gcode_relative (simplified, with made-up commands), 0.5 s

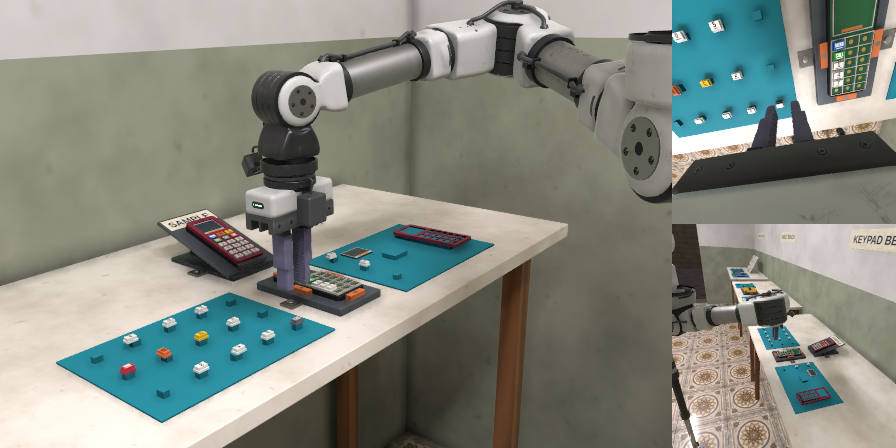R 649 136 68, 0 -1 -100, 1 -100 1, 20. Base. Camera 75 740 386, 61 -74 -29, -77 -64 -1

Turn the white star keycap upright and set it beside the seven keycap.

G91 G1 X-10.9 Y91.5 Z-22.7 A0.0 B-0.3 C0.8 S20.3
